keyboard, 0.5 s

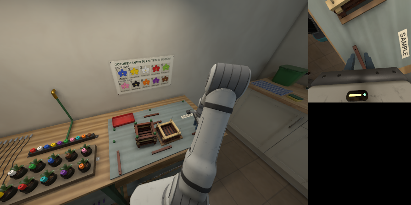R 322 635 512, -1 100 0, -1 0 100, 29. Camera 726, 0 62 79, 100 0 0

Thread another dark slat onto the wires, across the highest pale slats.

> d37 f25 s3 q14
